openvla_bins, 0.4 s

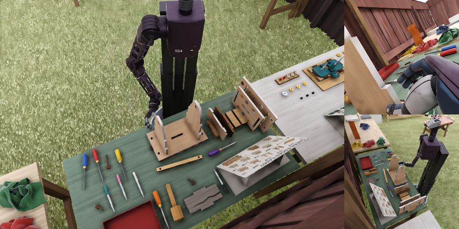R -110 68 1337, 42 88 -21, -85 31 -43, 36, tips 13 15 104, 17 64 105, 3 63 105, -11 64 102, -23 66 92. Base. Camera 1300, 1 -50 -87

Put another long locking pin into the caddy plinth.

144 164 120 128 128 128 113 128 128 128 128 128 128 128 128 128 128 128 128 128 128 128 128 128 128
